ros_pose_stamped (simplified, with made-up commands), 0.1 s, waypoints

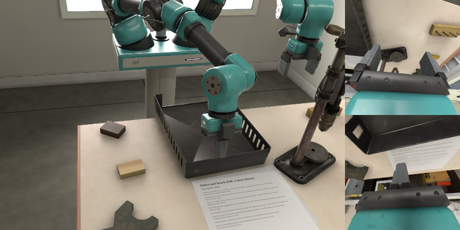R 890 -56 120, 28 0 -96, 0 100 0, 0. L 674 293 227, 0 0 -100, 0 100 0, 94. Camera 1432 -367 660, -78 25 -58, 26 96 6
right_pose: {position: {x: 0.8902, y: -0.0555, z: 0.1198}, orientation: {x: -0.003, y: 0.990, z: -0.002, w: 0.139}}
right_gripper: {position: 0.0000}
left_pose: {position: {x: 0.6738, y: 0.2929, z: 0.2265}, orientation: {x: 0.000, y: 1.000, z: 0.000, w: 0.000}}
left_gripper: {position: 0.0940}

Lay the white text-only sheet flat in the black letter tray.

right_pose: {position: {x: 0.8932, y: -0.0554, z: 0.1147}, orientation: {x: -0.003, y: 0.990, z: -0.003, w: 0.141}}
